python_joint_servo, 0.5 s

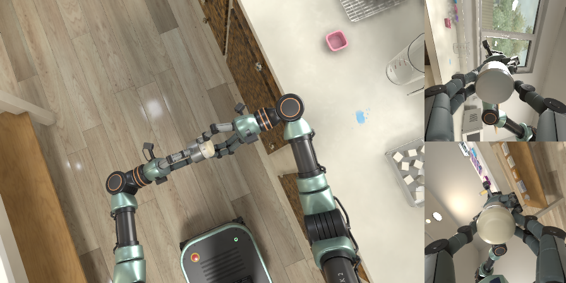R joints 28 18 70 92 -98 123, 559 -152 232, 0 97 -26, -44 -23 -87, 53, tips 0 -35 145, 12 35 146, -12 35 146. L joints 34 -12 38 97 -86 70, 559 -109 219, 0 -96 26, 0 26 96, 60, tips 0 39 145, 12 -38 147, -12 -38 147. Torso joints 888. Camera 454 -129 1064, 13 -5 -99, -39 -92 -1
right.servo_j([0.495, 0.311, 1.222, 1.600, -1.711, 2.150])
right.gripper.move(0.053)
right.move_thumb(0.000, -0.035, 0.145)
right.move_index(0.012, 0.035, 0.146)
right.move_middle(-0.012, 0.035, 0.146)
left.servo_j([0.587, -0.206, 0.664, 1.700, -1.495, 1.229])
left.gripper.move(0.060)
left.move_thumb(0.000, 0.039, 0.145)
left.move_index(0.012, -0.038, 0.147)
left.move_middle(-0.012, -0.038, 0.147)
torso.move(0.888)

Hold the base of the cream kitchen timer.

right.servo_j([0.510, 0.407, 1.204, 1.563, -1.750, 2.113])
right.gripper.move(0.038)
right.move_thumb(0.000, -0.010, 0.138)
right.move_index(0.012, 0.014, 0.141)
right.move_middle(-0.012, 0.014, 0.141)
left.servo_j([0.582, -0.175, 0.665, 1.718, -1.520, 1.228])
left.gripper.move(0.095)
left.move_thumb(0.000, 0.057, 0.145)
left.move_index(0.012, -0.056, 0.147)
left.move_middle(-0.012, -0.056, 0.147)
